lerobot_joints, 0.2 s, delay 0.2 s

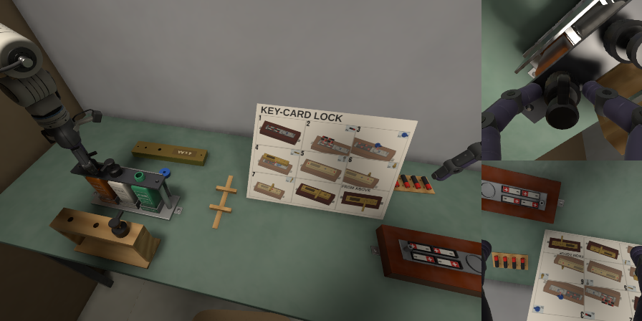R joints -18 138 37 119 -72 43 60, 310 -356 374, 0 0 -100, 0 100 0, 126, tips 0 -74 146, 0 74 147. L joints 102 41 -117 64 -76 16 156, 461 430 174, 0 0 -100, -74 -68 0, 37, tips 0 27 146, 0 -26 147. Torso joints 616. Base. Head 3 49. Camera 94 4 633, 66 3 -75, 5 -100 0
{"right_j1.pos": -18.3, "right_j2.pos": 137.8, "right_j3.pos": 37.0, "right_j4.pos": 118.8, "right_j5.pos": -72.0, "right_j6.pos": 42.6, "right_j7.pos": 59.6, "right_grip.pos": 100, "right_thumb_x.pos": 0.0, "right_thumb_y.pos": -74.4, "right_thumb_z.pos": 146.1, "right_index_x.pos": 0.0, "right_index_y.pos": 73.6, "right_index_z.pos": 146.7, "left_j1.pos": 101.9, "left_j2.pos": 40.6, "left_j3.pos": -116.9, "left_j4.pos": 64.0, "left_j5.pos": -76.3, "left_j6.pos": 16.3, "left_j7.pos": 155.8, "left_grip.pos": 30, "left_thumb_x.pos": 0.0, "left_thumb_y.pos": 27.5, "left_thumb_z.pos": 146.0, "left_index_x.pos": 0.0, "left_index_y.pos": -26.5, "left_index_z.pos": 146.9, "t1.pos": 616.5, "forward.pos": 0.0, "left.pos": 0.0, "turn_left.pos": 0.0, "pan.pos": 2.9, "tilt.pos": 48.8}

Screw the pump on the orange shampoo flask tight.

{"right_j1.pos": -18.3, "right_j2.pos": 137.8, "right_j3.pos": 37.0, "right_j4.pos": 118.8, "right_j5.pos": -72.0, "right_j6.pos": 42.6, "right_j7.pos": 59.6, "right_grip.pos": 100, "right_thumb_x.pos": 0.0, "right_thumb_y.pos": -74.4, "right_thumb_z.pos": 146.1, "right_index_x.pos": 0.0, "right_index_y.pos": 73.6, "right_index_z.pos": 146.8, "left_j1.pos": 101.9, "left_j2.pos": 40.6, "left_j3.pos": -116.9, "left_j4.pos": 64.1, "left_j5.pos": -76.2, "left_j6.pos": 16.3, "left_j7.pos": 155.7, "left_grip.pos": 11, "left_thumb_x.pos": 0.0, "left_thumb_y.pos": 15.0, "left_thumb_z.pos": 143.3, "left_index_x.pos": 0.0, "left_index_y.pos": -8.4, "left_index_z.pos": 142.2, "t1.pos": 616.5, "forward.pos": 0.0, "left.pos": -0.1, "turn_left.pos": 0.0, "pan.pos": 2.9, "tilt.pos": 48.8}
